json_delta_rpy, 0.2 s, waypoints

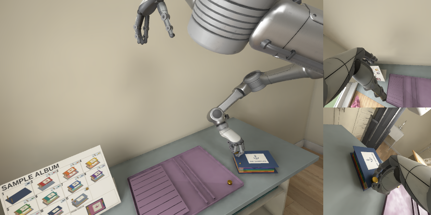R 460 -149 61, -3 1 -100, -86 51 3, 13, tips 16 35 133, 26 67 135, 6 62 134, -11 47 60. L 691 74 706, 0 0 -100, -100 0 0, 104, tips 9 10 133, 25 -112 135, 6 -113 135, -11 -113 131. Base. Camera 379 609 690, 51 -77 -38, -86 -48 -18

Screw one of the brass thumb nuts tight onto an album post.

{"right": {"position": {"x": -0.9, "y": -0.8, "z": 0.1}, "rotation": {"roll": 0.5, "pitch": 0.3, "yaw": -21.5}, "grip": 0.00, "thumb": {"thumb_x": -0.1, "thumb_y": 16.6, "thumb_z": -5.9}, "index": {"index_x": -2.9, "index_y": -11.6, "index_z": -3.3}, "middle": {"middle_x": 0.0, "middle_y": -3.2, "middle_z": -0.9}, "ring": {"ring_x": 0.0, "ring_y": 0.1, "ring_z": 0.0}}, "left": {"position": {"x": 0.0, "y": 0.1, "z": 0.0}, "rotation": {"roll": 0.0, "pitch": -0.1, "yaw": 0.0}}, "base": {"forward": 0.1, "left": 0.0, "turn_left": 0.0}}
